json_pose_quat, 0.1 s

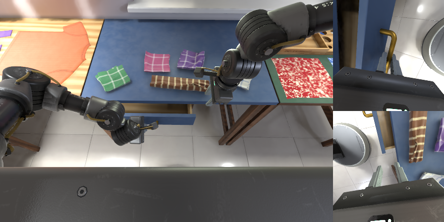R 443 -158 898, 14 14 -98, 99 0 14, 35. L 406 103 699, 44 -18 -88, -89 1 -45, 12. Base. Head 0 62. Camera 115 0 1412, 47 0 -88, 0 -100 0
{"right": {"position": [0.443, -0.158, 0.898], "rotation": [0.001, 0.700, 0.707, 0.101], "gripper": 0.035}, "left": {"position": [0.406, 0.103, 0.699], "rotation": [0.100, -0.668, 0.702, -0.225], "gripper": 0.012}, "base": [0.000, 0.000, 0.000], "head": [-0.001, 1.081]}

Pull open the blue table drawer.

{"left": {"position": [0.383, 0.103, 0.698], "rotation": [0.082, -0.674, 0.706, -0.201], "gripper": 0.007}, "head": [-0.004, 1.082]}
